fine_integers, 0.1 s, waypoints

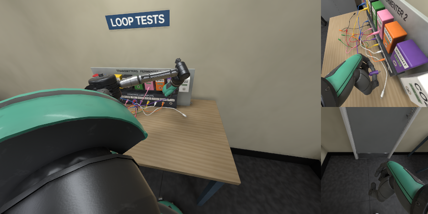R 417 -417 171, 37 27 -89, 26 -95 -18, 10, tips 18 29 107, 18 65 108, 7 43 74, -10 40 66, -21 39 60. L 488 488 178, 49 9 -87, 65 -70 29, 0, tips 16 -36 106, 18 -56 108, 6 -45 62, -10 -43 56, -22 -42 51. Base. Head 52 37. Camera 86 68 559, 45 63 -64, 78 -62 -6
41693,-41664,17086,-28265,-3154,-5934,983,1768,2932,10668,1768,6488,10829,665,4342,7412,-985,4036,6587,-2139,3932,5979,48803,48850,17768,26915,11588,7586,12,1637,-3551,10600,1849,-5648,10796,634,-4478,6241,-1008,-4348,5590,-2183,-4156,5073,0,0,0,9022,6444

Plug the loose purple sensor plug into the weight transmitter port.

41783,-41653,17128,-28289,-2998,-5949,1097,1927,2832,10690,1769,6486,10824,664,4346,7425,-988,4005,6499,-2120,3942,5983,50304,50877,17326,26875,11482,7689,0,1937,-5001,9800,2149,-4148,9896,633,-4350,6393,-1041,-4290,5572,-2109,-4052,5204,-5,0,-2,8864,6444
